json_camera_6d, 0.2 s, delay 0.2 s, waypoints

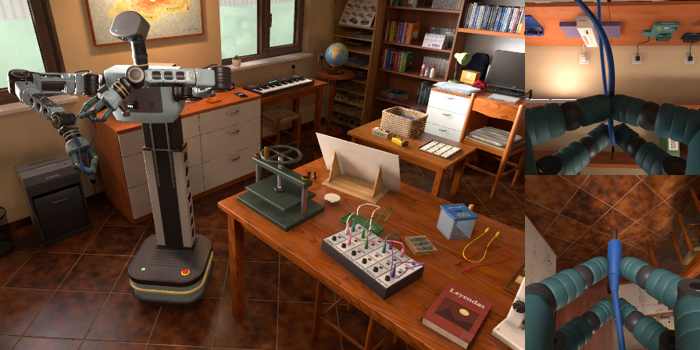R -660 -17 1463, 47 88 -3, 77 -39 50, 5, tips 19 -9 131, 19 12 131, -19 5 130, -19 -5 130. L -594 -189 1287, -67 69 -25, 63 37 -68, 0, tips 19 4 109, 19 -7 109, -19 -6 129, -19 7 129. Base. Camera 1730, 0 -88 -47
{"right": {"position": [-0.660, -0.017, 1.463], "rotation": [-0.434, 0.256, 0.864, 0.769, -0.395, 0.503], "gripper": 0.005, "thumb": [0.019, -0.009, 0.131], "index": [0.019, 0.012, 0.131], "middle": [-0.019, 0.005, 0.130], "ring": [-0.019, -0.005, 0.130]}, "left": {"position": [-0.594, -0.189, 1.287], "rotation": [0.381, 0.617, 0.689, 0.633, 0.369, -0.681], "gripper": 0.000, "thumb": [0.019, 0.004, 0.109], "index": [0.019, -0.007, 0.109], "middle": [-0.019, -0.006, 0.129], "ring": [-0.019, 0.007, 0.129]}, "base": [0.000, 0.000, 0.000]}

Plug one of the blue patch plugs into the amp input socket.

{"right": {"position": [-0.661, -0.017, 1.463], "rotation": [-0.436, 0.264, 0.860, 0.770, -0.385, 0.509], "gripper": 0.000, "thumb": [0.019, 0.006, 0.124], "index": [0.019, -0.013, 0.117], "middle": [-0.019, -0.015, 0.118], "ring": [-0.019, 0.015, 0.118]}, "left": {"position": [-0.595, -0.189, 1.288], "rotation": [0.381, 0.617, 0.689, 0.633, 0.370, -0.681], "gripper": 0.000, "thumb": [0.019, -0.010, 0.097], "index": [0.019, 0.014, 0.087], "middle": [-0.019, -0.003, 0.128], "ring": [-0.019, 0.003, 0.128]}, "base": [0.014, -0.005, 0.029]}
